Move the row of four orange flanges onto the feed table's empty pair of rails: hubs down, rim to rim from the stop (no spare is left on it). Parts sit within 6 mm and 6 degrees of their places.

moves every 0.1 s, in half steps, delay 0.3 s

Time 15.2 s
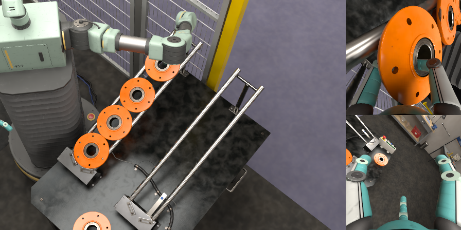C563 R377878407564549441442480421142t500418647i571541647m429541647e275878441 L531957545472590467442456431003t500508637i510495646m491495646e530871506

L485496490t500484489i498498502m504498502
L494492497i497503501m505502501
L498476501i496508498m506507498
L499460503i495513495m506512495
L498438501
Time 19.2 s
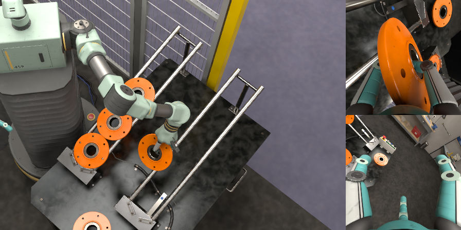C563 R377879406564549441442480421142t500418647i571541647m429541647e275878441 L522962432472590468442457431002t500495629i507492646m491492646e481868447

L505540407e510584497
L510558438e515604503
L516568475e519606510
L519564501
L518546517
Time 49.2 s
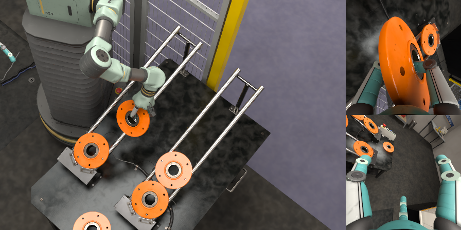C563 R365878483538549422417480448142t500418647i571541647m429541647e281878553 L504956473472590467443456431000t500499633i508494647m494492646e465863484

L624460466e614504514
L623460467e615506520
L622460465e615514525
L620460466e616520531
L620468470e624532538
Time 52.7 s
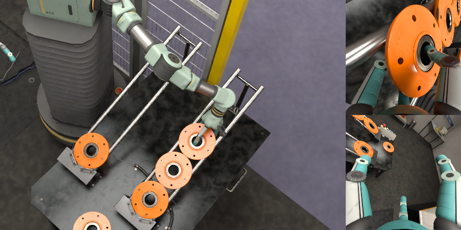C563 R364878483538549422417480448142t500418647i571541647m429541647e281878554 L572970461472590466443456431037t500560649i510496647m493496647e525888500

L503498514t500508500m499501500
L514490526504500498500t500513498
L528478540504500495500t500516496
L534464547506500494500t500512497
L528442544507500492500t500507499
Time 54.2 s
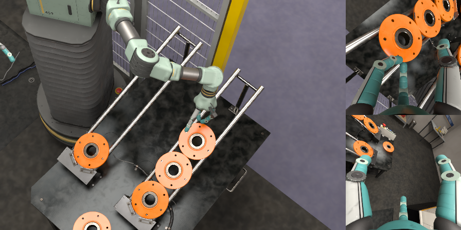C563 R364878483538549422417481448142t500418647i571541647m429541647e281878553 L560942467493594466431471434055t500586646i508495647m491495647e497865487

L372522493497500499500
L370524494
L371526496499500503500
L374528497500500504500
L375530499499500507500
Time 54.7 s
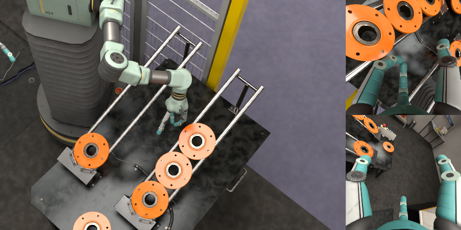C563 R364878483538549422417480448142t500418647i571541647m429541647e281878553 L532948464495593464429471435055t500586646i508495647m491495647e469865483

L374534501501498511500
L375536503500498513500
L378536504501498515500
L378538506500498516500
L378540508500496518500
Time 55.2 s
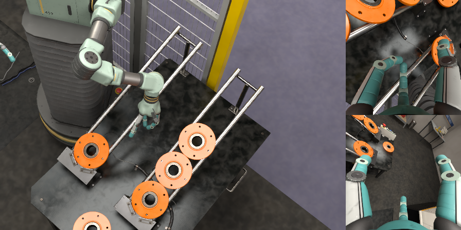C563 R364878483538549422417480448142t500418647i571541647m429541647e281878553 L504955463490593464432468435055t500586646i508495647m491495647e447866485

L379542510501496520500
L380542509502496521500
L388538507502496521500
L409532508502496517500
L432522509500498513500
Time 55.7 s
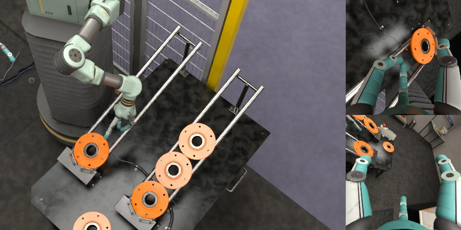C563 R364878483538549422417480448142t500418647i571541647m429541647e281878553 L477965464478591465438459433055t500586646i508495647m491495647e433868490

L463512506
L484504504
hold
hold
L501522506503500496500
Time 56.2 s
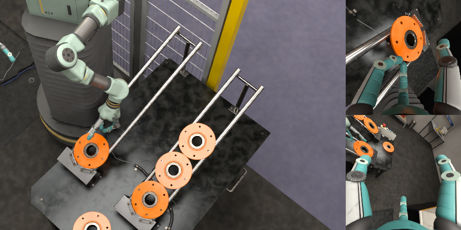C563 R364878483538549422417480448142t500418647i571541647m429541647e281878553 L463970465471589465444454431055t500586646i508495647m491495647e428869492

L503548510506500494500
L505576513510500493500
L505584513510500493500
Re505506488 L501586506504500495500e502582495
L495578498499500498500
L484564486495500503500
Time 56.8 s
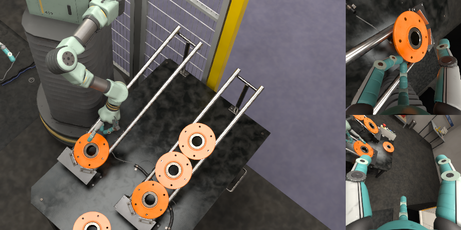C563 R364878483538549422417480448142t500418647i571541647m429541647e281878553 L463979466473591468442459430055t500586646i508495647m491495647e428878491

L476546476493500504500
L471530470493500504500
L471520470495500503500
L480510479
hold
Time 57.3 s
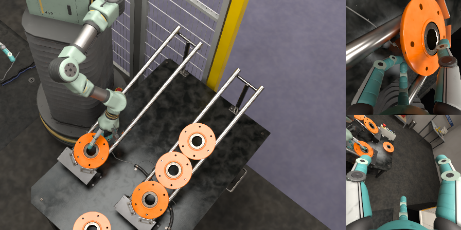C563 R364878483538549422417480448142t500418647i571541647m429541647e281878553 L461994463473591468442458430055t500586646i508495647m491495647e428890491

Li503503500
Li506505501
Li509507501
L500496500498500501500t500498499i510504501
L499496498t500494502i510502501
Lt500470508i510500500
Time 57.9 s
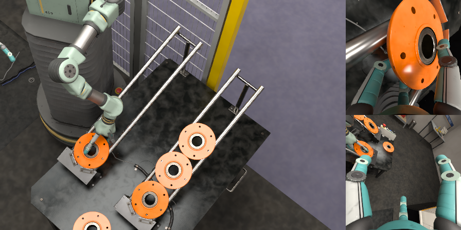C563 R364878483538549422417480448142t500418647i571541647m429541647e281878553 L458997460472590466443456430054t500586646i506494646m491495647e427891491

Lt500469507i510498501
Lt500465504i510496503
Lt500465501i510498505
Lt500466500i506504504
Lt500466496i504510502
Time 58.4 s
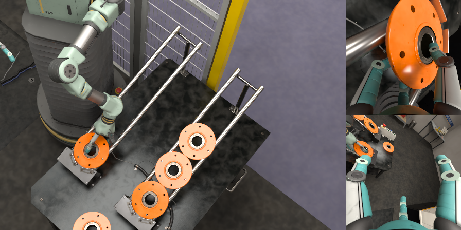C563 R364878483538549422417480448142t500418647i571541647m429541647e281878553 L457996460471589465443455431043t500566652i507491644m491495647e427891491

Lt500467493i504513502
Lt500468491
Lt500469489i508511501m502502498
Lt500470487i510509499m503503497
Lt500471486i513507500m504504497
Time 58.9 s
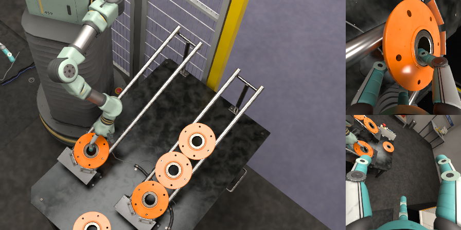C563 R364879483538549422417481448142t500418647i571541647m429541647e281878553 L457996458472590465444455430022t500537651i505493647m490494648e427891491

Lt500472484i513505499m505505497
L511498512t500473483i513505499m504506498
L521492523
L531486533
L537480539t500479484i501500503m500502500
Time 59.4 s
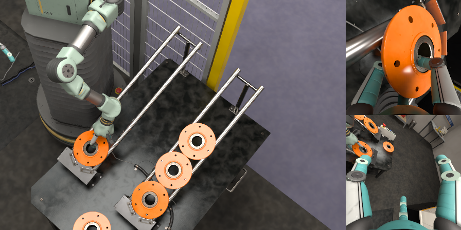C563 R364878483538549422417481448142t500418647i571541647m429541647e281878552 L456996459473590467443457430009t500518643i505493644m491493646e426891492

L535478536t500478482i495500501m499503500
L519486524t500479480i488497500m498505500
L504492507t500479479i489498499m498508499
L492498493i492502499m500511497
L486502487t500481482i496507499m503513496
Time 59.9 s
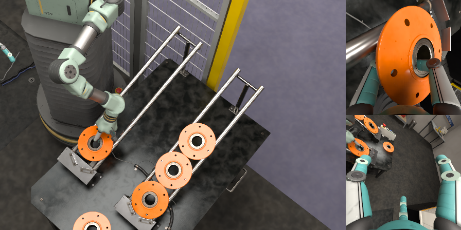C563 R364878483538549422417480448142t500418647i571541647m429541647e281878553 L461995463472590466443456431004t500506636i508491646m491492647e429890490

L485502485
L486498487
L490492494
L496488500
L499474503
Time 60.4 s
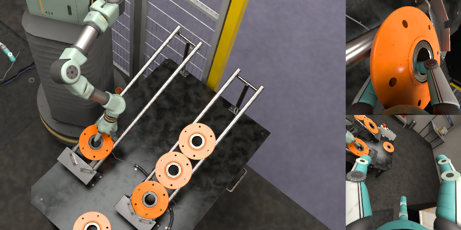C563 R364878483538549422417480448142t500418647i571541647m429541647e281878553 L459997461471589465443455431000t500498629i501491646m488498647e428892491

L500456500
R498498505 L495434496
L494418492t500488486i511503501m506495500
L490402490t500488485i513506500m509492499
L491394487t500490487i514508500m509492499
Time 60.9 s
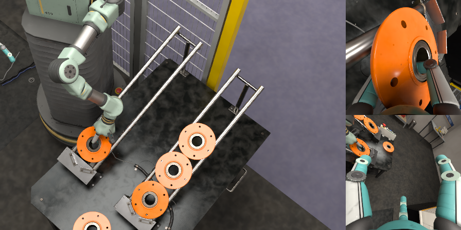C563 R364879483538549422417480448142t500418647i571541647m429541647e281878553 L457994459471589466443455431001t500496628i501491646m488498647e427888492

L490388485i512509498m506501498
L493408490i504510497m500513498
L495436496i495516494m501516497
L498466501
hold
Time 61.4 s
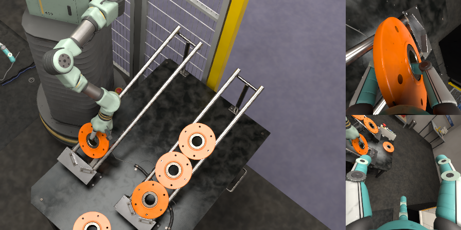C563 R364878483538549422417480448142t500418647i571541647m429541647e281878553 L455977456472590466443456430018t500489620i517486648m497482647e423873494

hold
hold
L524476510
L549468515
L586456522
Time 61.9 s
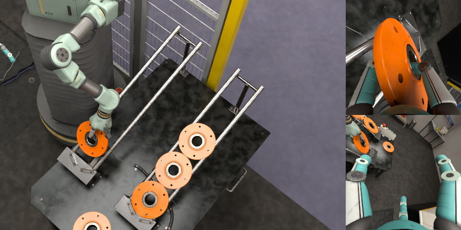C563 R364879483538549422417480448142t500418647i571541647m429541647e281878553 L455973456472590466443456430014t500489620i515487647m496486646e422871495

L609450526
L625446531e595484461
L628446532e601484464
L626444533
L623446532
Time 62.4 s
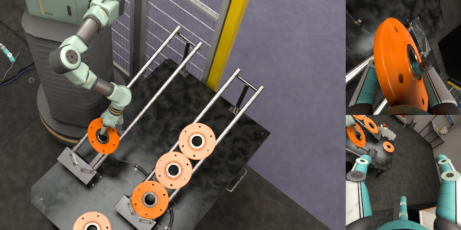C563 R364878483538549422417480448142t500418647i571541647m429541647e281878553 L473968459472590466443456430012t500489620i514489646m496487646e436868489

L623444532
L625444531
L625444531
L625446531
L625446531
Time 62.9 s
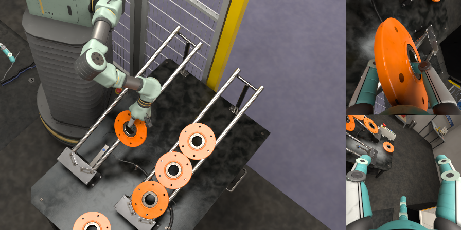C563 R364879483538549422417480448142t500418647i571541647m429541647e281878553 L501959465472590466443456431012t500490620i514489646m496487646e460864484

L625444531
L625444531
L623444532e609504521
L623444532e609508526
L623444532e611506534
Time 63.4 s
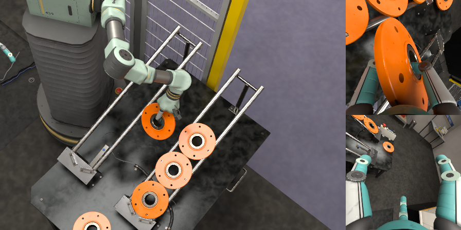C563 R364879483538549422417480448142t500418647i571541647m429541647e281878553 L529950470472590466443456431012t500489620i514489646m496487646e485860486

L622442530e615494545
L623444532e617498553
L623444532e616502561
L623444532e618508569
L622450533e618516578
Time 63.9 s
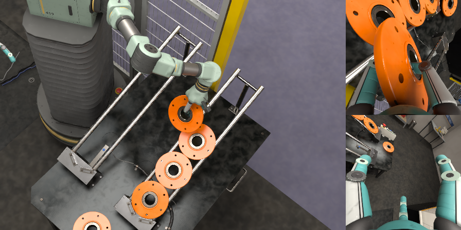C563 R364879483538549422417480448142t500418647i571541647m429541647e281879554 L557941476471590467443456430012t500489620i513490646m496487646e508860493

L617462533e618532585
L601494537e608550583
L581524536e594570575
L553548535e569566561
L528552528
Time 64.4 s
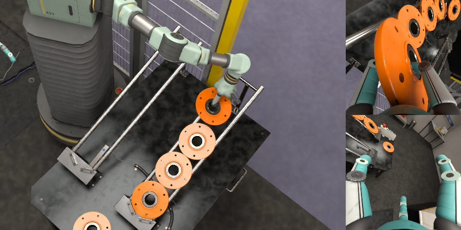C563 R365879483538549422417480448142t500418647i571541647m429541647e280879554 L585936483471590467443456430011t500490620i513490646m497487646e532864510

L511542521
L502530517
L500526516
L500528518t500493490m494506501
L503530519t500492486m489506502
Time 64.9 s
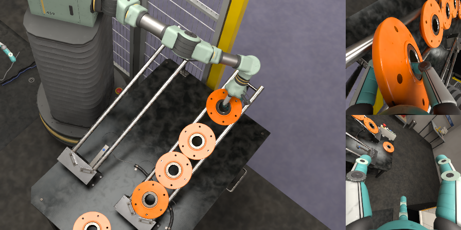C563 R364878483538549422417480448142t500418647i571541647m429541647e280879554 L594949488471590466444456430008t500489620i512492645m496491646e542875518

L506526520t500491483i500505498m485505503
L501522515t500491482i500502499m488503503
Lm494499503
Lt500491483i500501500m502496501
L494490510
